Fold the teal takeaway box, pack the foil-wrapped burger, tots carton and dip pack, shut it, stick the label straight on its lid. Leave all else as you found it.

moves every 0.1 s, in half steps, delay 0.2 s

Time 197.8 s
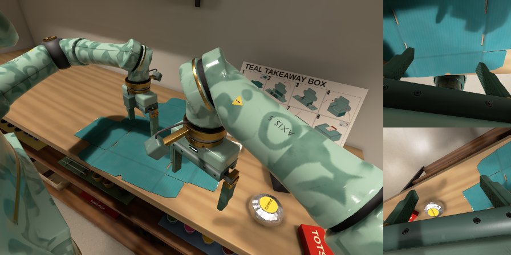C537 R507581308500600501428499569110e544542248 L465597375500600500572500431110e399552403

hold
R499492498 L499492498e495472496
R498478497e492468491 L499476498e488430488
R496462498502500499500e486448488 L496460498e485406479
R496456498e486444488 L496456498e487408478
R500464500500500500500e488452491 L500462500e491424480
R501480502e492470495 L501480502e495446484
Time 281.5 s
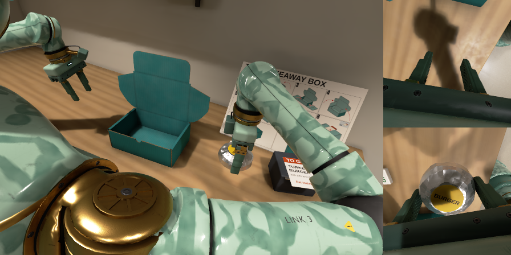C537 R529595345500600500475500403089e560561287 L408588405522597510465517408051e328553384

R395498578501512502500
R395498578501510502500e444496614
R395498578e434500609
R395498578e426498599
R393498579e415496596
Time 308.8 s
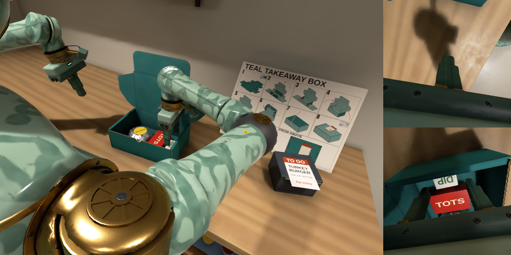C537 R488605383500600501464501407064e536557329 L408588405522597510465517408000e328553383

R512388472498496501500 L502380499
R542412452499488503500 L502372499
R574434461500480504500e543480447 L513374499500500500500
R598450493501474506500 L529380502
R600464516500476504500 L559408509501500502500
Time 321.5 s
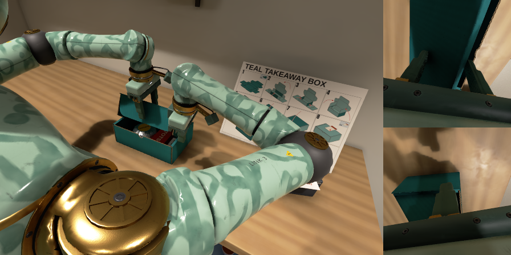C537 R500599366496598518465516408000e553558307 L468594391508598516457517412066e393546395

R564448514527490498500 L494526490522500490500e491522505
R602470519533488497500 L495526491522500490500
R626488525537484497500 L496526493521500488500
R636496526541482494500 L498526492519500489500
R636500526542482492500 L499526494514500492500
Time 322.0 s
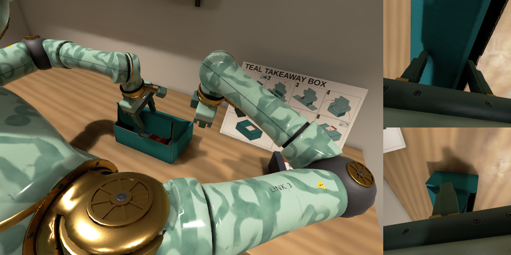C537 R520588370494590544476541412000e559562288 L467600389518591537460541418066e390551396

R638500525541482490500 L498518497507502496500
R641500526541482490500
R639500527542482489500
R638500525541482487500
R640500524540482486500
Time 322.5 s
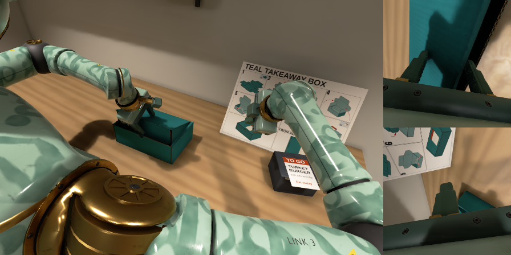C537 R557588378489568572495572431000e560567268 L467603388522587544462549422066e389553396

R631500525538482485500
R581502515524490490500
R527502507
hold
hold
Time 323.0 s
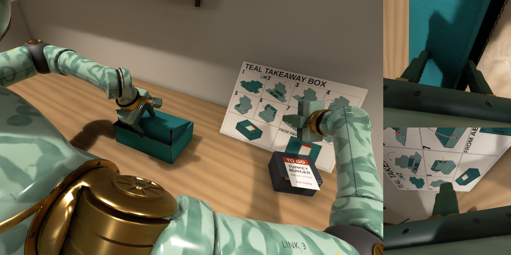C537 R583588383483550585509587451000e559574273 L467603388522587544462549422066e389553396

hold
hold
R498500501
R497500502
hold
hold
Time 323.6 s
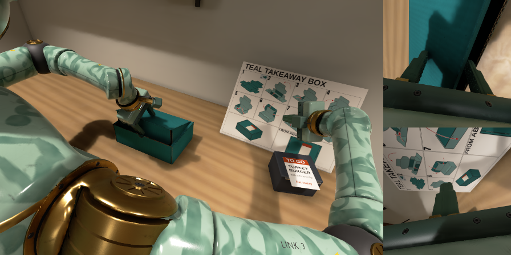C537 R583588383484550585509587451000e559574273 L467603388522587543462549422066e389554396

hold
L497498490476498514503
L494496482452498526500
L496500481445498528500
R499498498 L495508484446500527500
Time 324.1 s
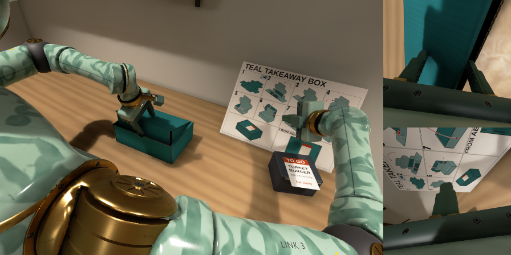C537 R582588383484550585509587451000e559574273 L466603386511597523458526413070e391552396

L498514489455500522500
L499516494466500518500
L498518497480500509500
L498518497491500505500
L498510497497500502500
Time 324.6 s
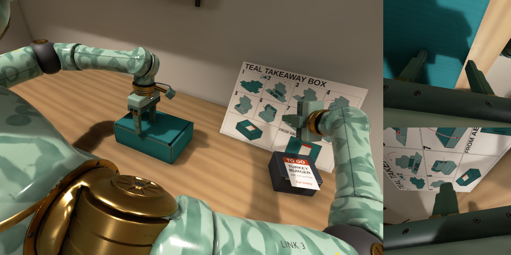C537 R583588383484550585509587451000e559574273 L466606384497600492457491410069e395553394

hold
hold
R500500500500500500538 L499476498
L499442498499498498500e497468499
L498406501501492490500e479450503
L489390509500484481500e456442508
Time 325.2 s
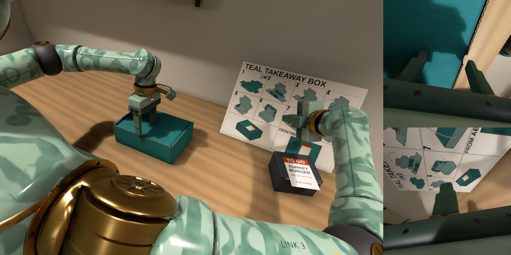C537 R583588383484550585509587451024e559574273 L466603384496599491457490410069e395551394

R497498499 L465406535500480477500e425460514
L443436564499480475500e399492518
L426470583497482476500
L418492590497482476500
L417500591497484476500
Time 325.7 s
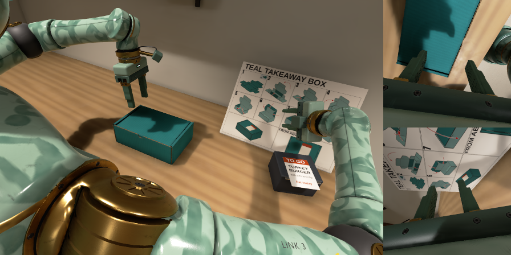C537 R582588383484550585509587451038e559574273 L454581396519598493472498404069e373544397

L418500590496484477500
L418500590496484477500
L424500587496486477500
L452500552497492488500
hold
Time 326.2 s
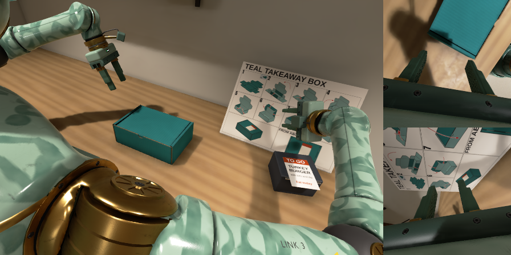C537 R582588383484550585509587451038e559574273 L434581418540591494485500401069e347554393

hold
L503500498
hold
hold
R499498498
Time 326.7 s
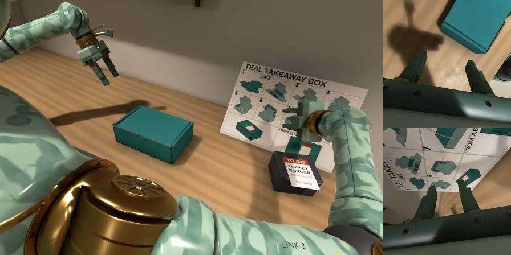C537 R582588383484550585509587451038e559574273 L430581423543590494488500401069e346555393

hold
R499498498
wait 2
B500500499
B497504490
B492510474
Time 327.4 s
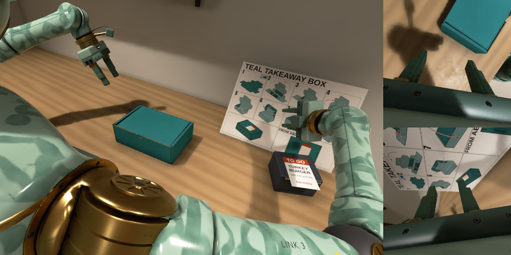C537 R582588383484550585509587451038e559574273 L430581423543590495488500401069e346555393

L496498498501500497500 B487517458
B484522446
L496498498500500500500 B482525438
B482525436
B483523442
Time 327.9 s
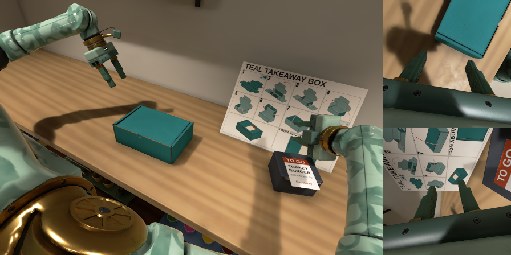C537 R586588357496550587502587450038e544574248 L440581418543590489474500404069e354555401

B486519453
B490513467
B495506484
hold
hold
